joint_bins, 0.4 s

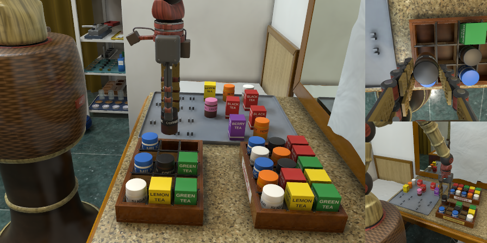R joints 22 16 38 92 0 33 -27, 529 -194 149, 0 0 -100, 10 -100 0, 39. Torso joints 266. Base. Camera 658 -889 459, -12 89 -44, 99 15 2

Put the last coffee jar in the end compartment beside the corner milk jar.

128 143 134 121 128 115 128 70 128 128 128 128
